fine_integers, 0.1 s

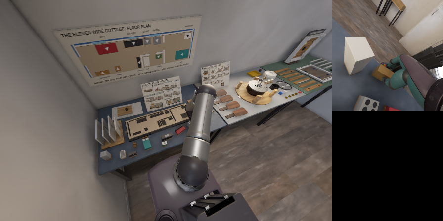R 376 -303 37, 0 0 -100, -98 -22 0, 18, tips 15 32 124, 23 65 126, 7 65 125, -10 40 60, -21 39 54. Base. Camera 14 124 943, 58 -22 -78, -36 -93 0
37621,-30350,3724,-24537,19606,35,1781,1503,3200,12408,2286,6472,12551,675,6490,12509,-950,4008,6018,-2102,3936,5432,0,0,0

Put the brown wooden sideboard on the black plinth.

38370,-28124,8446,-26097,17521,188,318,1894,6387,10918,2071,4649,11928,563,4802,11792,-950,4108,5718,-2102,4036,5232,-7,1,0
